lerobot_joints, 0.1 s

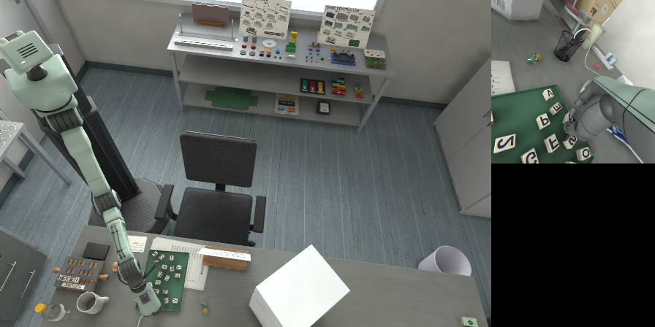R joints 6 37 62 0 -62 -1, 821 -51 29, 0 0 -100, 100 -8 0, 6, tips 19 37 149, 21 73 150, 8 52 85, -13 48 76. Torso joints 578. Base. Camera 1165 103 1500, -43 35 -84, 57 82 5
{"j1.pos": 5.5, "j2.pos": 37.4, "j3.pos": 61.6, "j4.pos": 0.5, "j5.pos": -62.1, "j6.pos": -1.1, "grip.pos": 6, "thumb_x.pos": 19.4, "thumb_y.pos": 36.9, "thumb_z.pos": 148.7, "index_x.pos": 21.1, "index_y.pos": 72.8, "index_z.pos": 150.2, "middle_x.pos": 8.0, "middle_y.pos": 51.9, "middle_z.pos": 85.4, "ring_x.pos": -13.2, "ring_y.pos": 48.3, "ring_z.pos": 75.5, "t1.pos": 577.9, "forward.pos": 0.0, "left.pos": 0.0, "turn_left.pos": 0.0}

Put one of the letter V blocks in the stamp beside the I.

{"j1.pos": 5.5, "j2.pos": 37.4, "j3.pos": 61.6, "j4.pos": 0.5, "j5.pos": -62.1, "j6.pos": -1.1, "grip.pos": 0, "thumb_x.pos": 20.9, "thumb_y.pos": 50.6, "thumb_z.pos": 145.0, "index_x.pos": 23.1, "index_y.pos": 59.6, "index_z.pos": 146.3, "middle_x.pos": 8.0, "middle_y.pos": 51.9, "middle_z.pos": 81.4, "ring_x.pos": -13.2, "ring_y.pos": 48.3, "ring_z.pos": 73.1, "t1.pos": 577.9, "forward.pos": 0.0, "left.pos": 0.0, "turn_left.pos": 0.0}
